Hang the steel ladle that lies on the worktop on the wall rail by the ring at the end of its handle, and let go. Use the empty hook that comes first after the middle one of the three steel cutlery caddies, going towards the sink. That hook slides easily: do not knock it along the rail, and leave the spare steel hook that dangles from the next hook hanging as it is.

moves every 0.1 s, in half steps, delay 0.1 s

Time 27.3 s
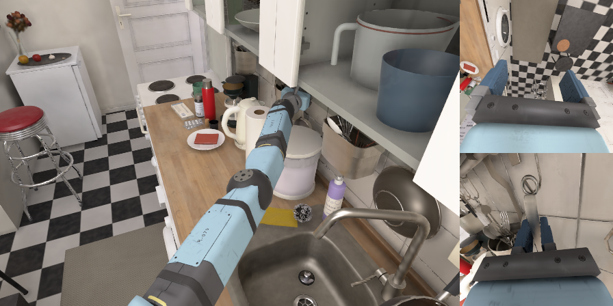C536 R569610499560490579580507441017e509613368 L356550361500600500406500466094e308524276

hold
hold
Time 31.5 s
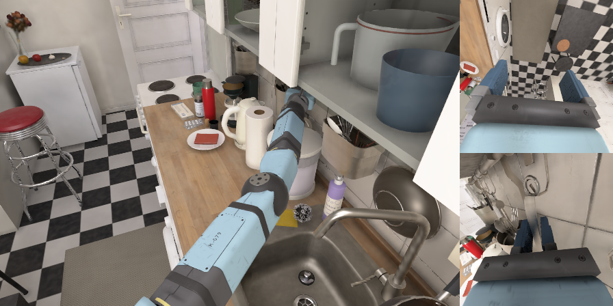C536 R568609500543488590590505457018e517612363 L356550361500600500406500466094e308524276

R502500499501512497500
R502500499499512498500
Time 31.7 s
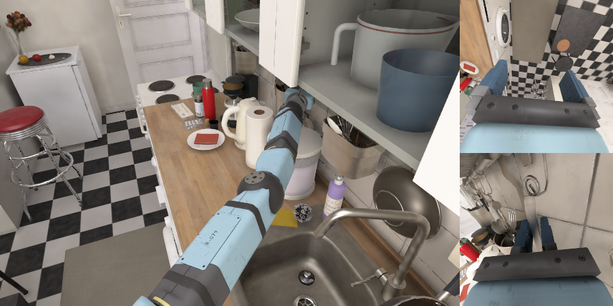C536 R568610500547487588588503453018e515612365 L356550361500600500406500466094e308524276

R500498500499508498500
R500498500500504500500
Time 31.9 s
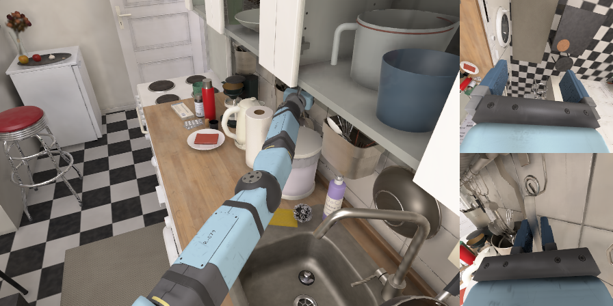C536 R569610500551488585586503449018e513612365 L356550361500600500406500466094e308524276

R500498500500502500500
hold
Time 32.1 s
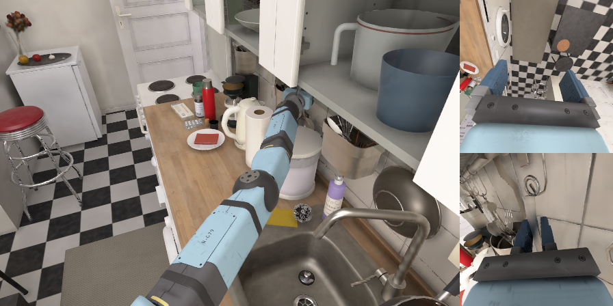C536 R569610500552488584585502448018e512612366 L356550361500600500406500466094e308524276

hold
R502500499501500502500
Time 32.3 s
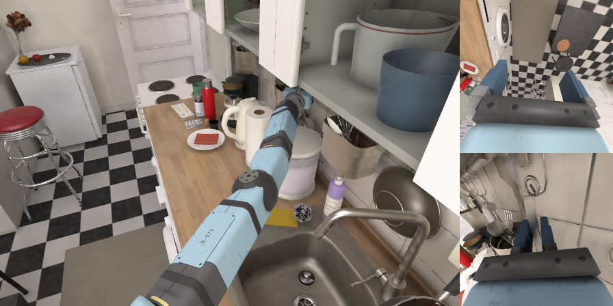C536 R569609500552488584585502447018e512612366 L356550361500600500406500466094e308524276

hold
R501500502
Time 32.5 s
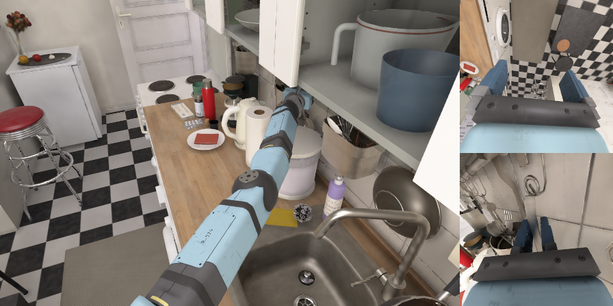C536 R569610500552488584585503447018e512612366 L356550361500600500406500466094e308524276

R501502502501500502500
R501504502
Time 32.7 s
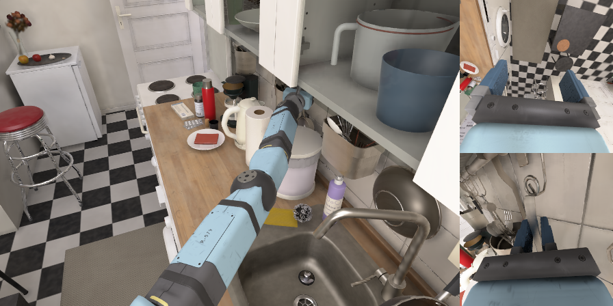C536 R569610500552488584585503448018e511613367 L356550361500600500406500466094e308524276

R503504501
R504504499
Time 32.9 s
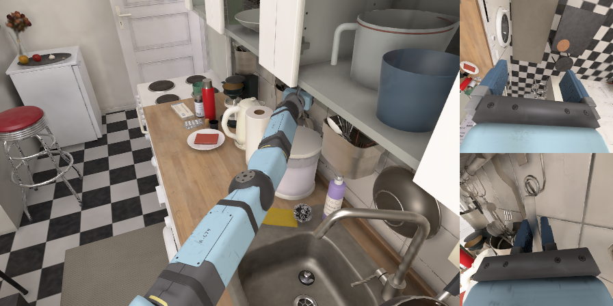C536 R569610500552488584585504448018e510613367 L356550361500600500406500466094e308524276

R504504499
R503506501
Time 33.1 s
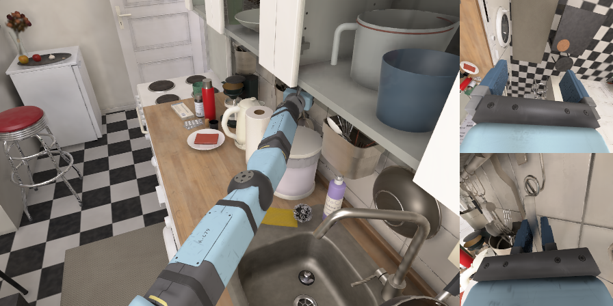C536 R569610500552488584585504448018e510614368 L356550361500600500406500466094e308524276

R504506502498502501500
hold
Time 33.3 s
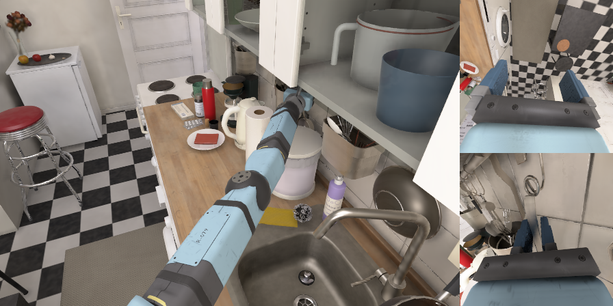C536 R570611500553488584585504447018e509614368 L356550361500600500406500466094e308524276

hold
hold
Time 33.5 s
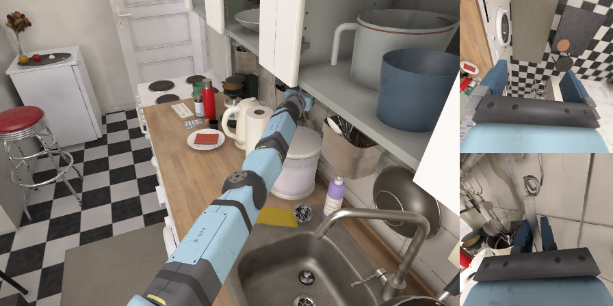C536 R570612501553489584585504447018e506615369 L356550362500600500406500466094e308524276

R499498498
hold
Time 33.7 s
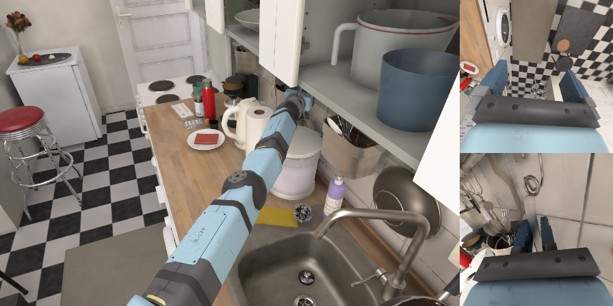C536 R570611500553489584585504447018e506615369 L356550361500600500406500466094e308524276

R500500500500498500500
hold
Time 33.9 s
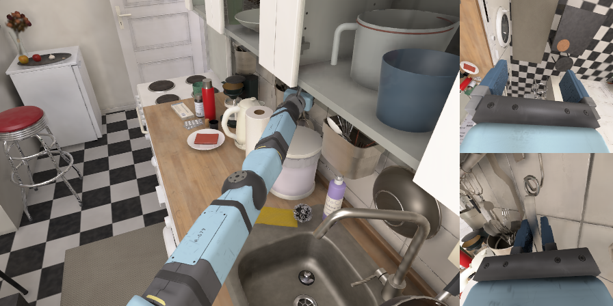C536 R570611500553489584585504447018e506615369 L356550361500600500406500466094e308524276

R502502496500496500500
R501504497499492498500
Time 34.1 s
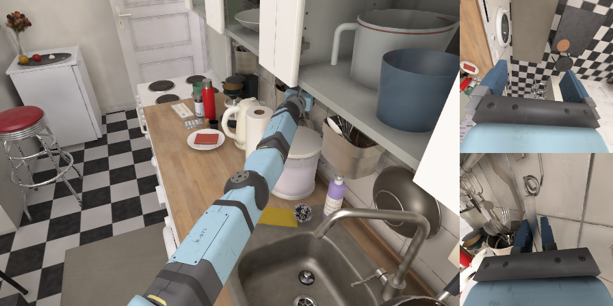C536 R570612500552489585585504448018e507615369 L356550361500600500406500466094e308524276

R503502498497492499500
R502504499496492501500 L500500500
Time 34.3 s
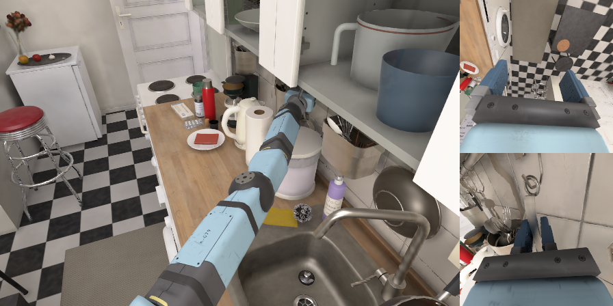C536 R570612500549489586587503451018e510614367 L356550361500600500406500466094e308524276

R501504497497492499500
R501504497497492499500
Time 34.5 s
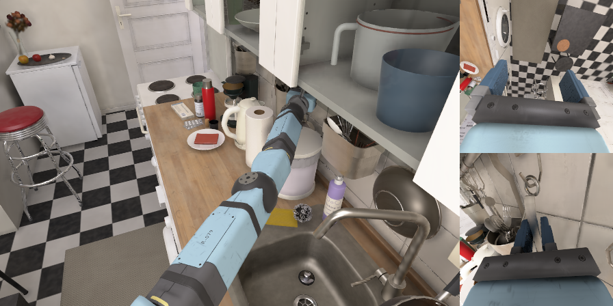C536 R570613500547491588588502453018e512614366 L356550361500600500406500466094e308524276

hold
R500500500500496500500
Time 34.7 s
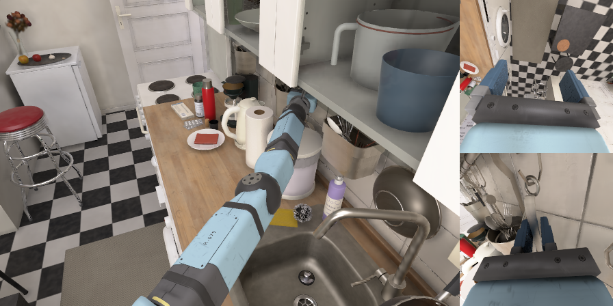C536 R571613500545492589589502455018e514613365 L356550361500600500406500466094e308524276

hold
hold
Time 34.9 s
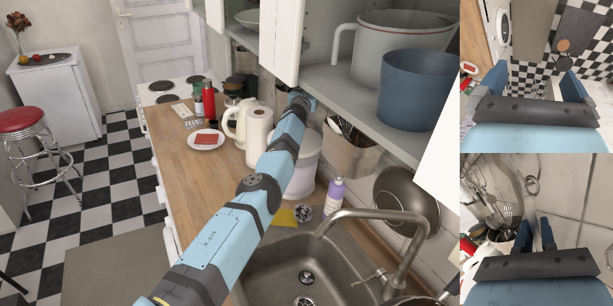C536 R571613500543492590590502457018e514614365 L356550361500600500406500466094e308524276

hold
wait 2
R500500500500500500510
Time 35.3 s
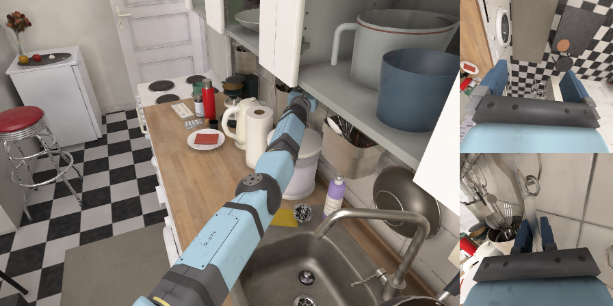C536 R571613500543492590590502457018e514614365 L356550361500600500406500466094e308524276

R500500500500500500503
R499498498500500500506
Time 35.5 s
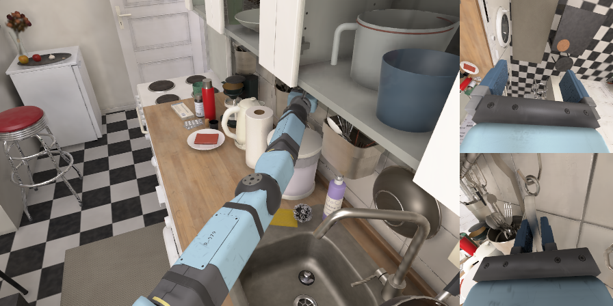C536 R571613500543492590590502457018e514614365 L356550361500600500406500466094e308524276

hold
R499500496
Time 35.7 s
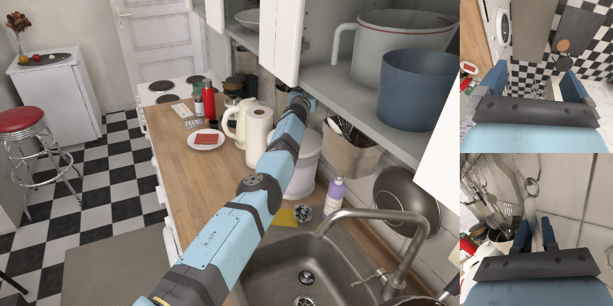C536 R571613500543492590590502457022e514613365 L356550361500600500406500466094e308524276

R497500492
R495500486
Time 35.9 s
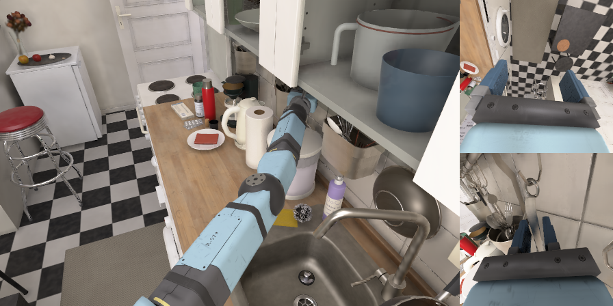C536 R570613499543492590590502457024e516613364 L356550361500600500406500466094e308524276

R491498480e547474466
R489498473
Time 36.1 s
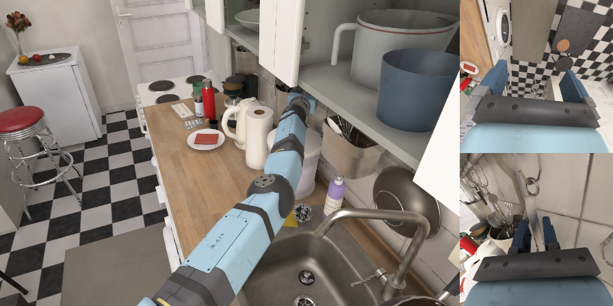C536 R570613497544492590590502456024e520611361 L356550361500600500406500466094e308524276

R486494469
R481490462
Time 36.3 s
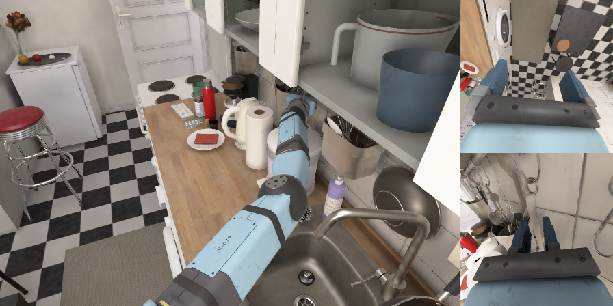C536 R568613494544492590590502456024e525608356 L356550361500600500406500466094e308524276

R476488451
R472484442
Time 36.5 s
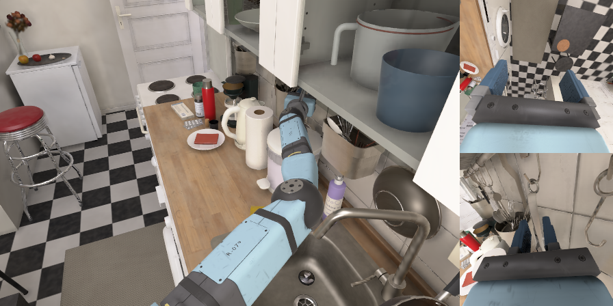C536 R566612489544492590590502456024e532606351 L356550361500600500406500466094e308524276

R474484445
R478486454500500500540
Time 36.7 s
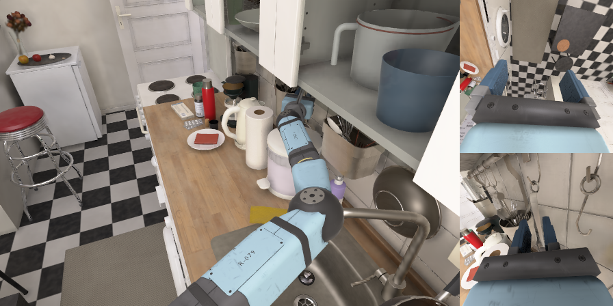C536 R563610483544492590590502456024e539605343 L356550361500600500406500466094e308524276

R484492470500500500540
R491494484500500500540
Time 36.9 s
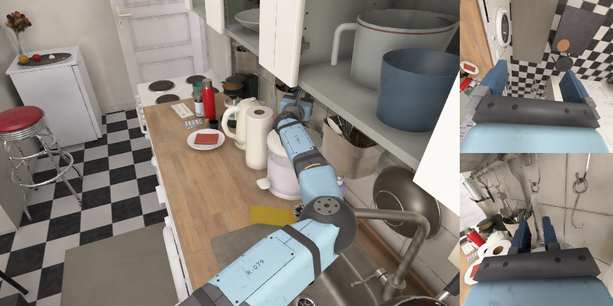C536 R560609478544492590590502456030e543606338 L356550361500600500406500466094e308524276

R497496495502500499540
R499498498502500499532
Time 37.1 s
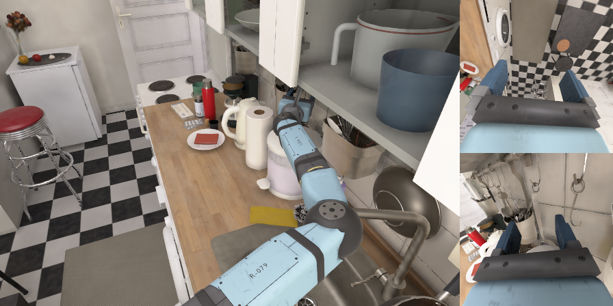C536 R560608477544492590590502456064e545606335 L356550361500600500406500466094e308524276

R500500500
hold
